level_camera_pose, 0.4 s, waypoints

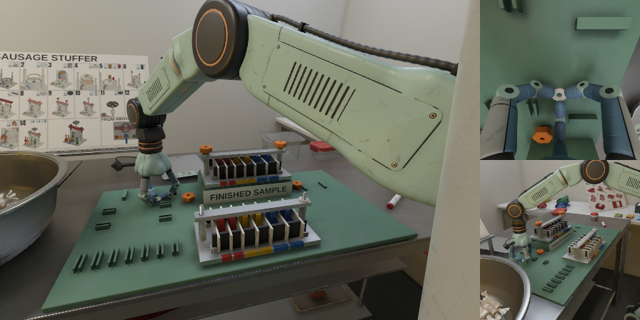R -232 354 611, 0 100 0, 25 0 97, 18, tips 0 -18 132, 14 8 132, -14 8 132. Base. Camera 1225, 1 35 94, 100 -2 0
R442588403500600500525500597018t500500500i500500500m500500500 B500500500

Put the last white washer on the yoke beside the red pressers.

R448579395500600501526499597003t500502499i497498498m503498498
